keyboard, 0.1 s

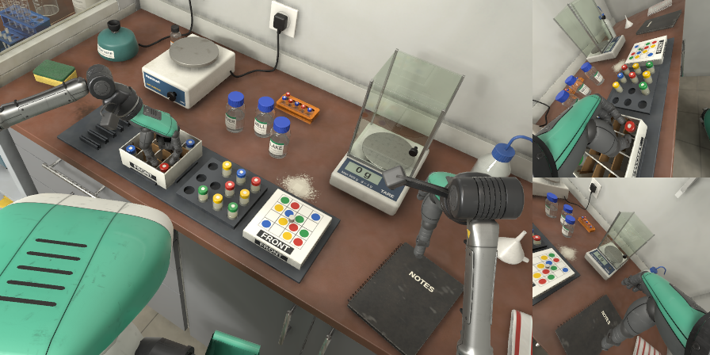R 306 586 429, 1 100 0, 30 0 95, 96, tips 15 -12 123, 21 106 124, 4 106 125, -13 107 122, -28 104 102. L -169 761 692, 2 99 -14, -98 -1 -18, 12, tips 15 -28 124, 15 -65 125, 6 -44 66, -10 -41 59, -21 -40 53. Base. Camera 1724, 6 76 65, 100 -8 0

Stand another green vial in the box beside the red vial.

L> d5 r6 s3 q2 middle 0 1 2 ring 0 1 2 little 0 0 1
